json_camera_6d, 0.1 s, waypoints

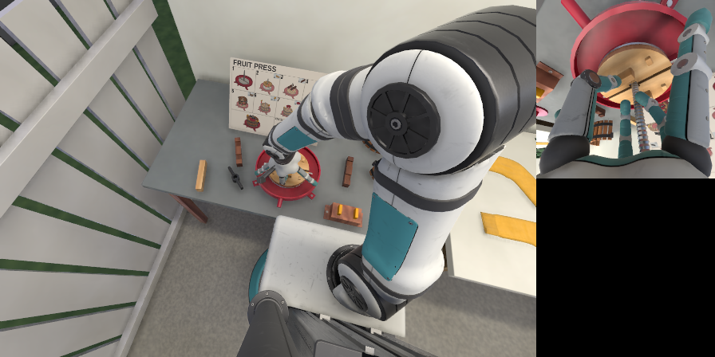R 68 -33 805, 15 24 96, 22 -95 20, 32, tips 0 -24 146, 104 -34 137, 14 19 147, -14 19 147, -107 -35 135. Base. Camera 843, 0 -42 -91
{"arm": {"position": [0.068, -0.033, 0.805], "rotation": [-0.963, -0.180, 0.200, 0.220, -0.955, 0.200], "gripper": 0.032, "thumb": [0.000, -0.024, 0.146], "index": [0.104, -0.034, 0.137], "middle": [0.014, 0.019, 0.147], "ring": [-0.014, 0.019, 0.147], "little": [-0.107, -0.035, 0.135]}, "base": [0.000, 0.000, 0.000]}

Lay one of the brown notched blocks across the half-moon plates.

{"arm": {"position": [0.068, -0.054, 0.762], "rotation": [-0.963, -0.180, 0.201, 0.221, -0.954, 0.201], "gripper": 0.045, "thumb": [0.000, -0.030, 0.146], "index": [0.108, -0.035, 0.133], "middle": [0.018, 0.025, 0.147], "ring": [-0.018, 0.024, 0.147], "little": [-0.112, -0.037, 0.130]}, "base": [0.000, 0.001, 0.000]}
